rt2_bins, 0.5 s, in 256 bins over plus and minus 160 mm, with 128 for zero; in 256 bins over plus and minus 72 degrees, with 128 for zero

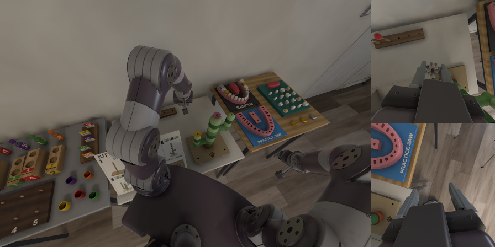R 410 -326 218, 40 -15 -90, -34 -94 1, 78. L 485 261 294, 35 15 -92, 37 -93 -1, 36. Base. Head 25 57. Camera 6 29 892, 50 23 -84, 42 -91 0

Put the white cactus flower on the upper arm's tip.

0 128 128 128 128 128 128 42 139 37 163 128 127 91 163 128 128 128 128 128
